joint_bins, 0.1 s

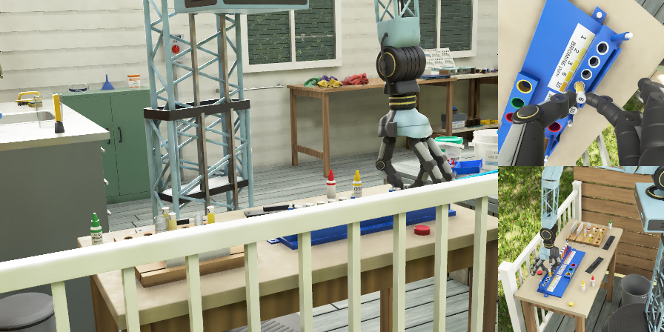R joints -1 71 0 103 15 3 -22, 653 9 89, 6 1 -100, 99 15 6, 10, tips 0 -18 175, 30 97 176, 0 15 178, -30 99 175. Torso joints 879. Camera 1372 -1140 432, -72 66 -21, 68 73 -5

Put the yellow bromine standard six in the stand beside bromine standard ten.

128 128 128 128 128 128 128 0 128 128 128 128 128 128 128 128 128 128 128 128 128
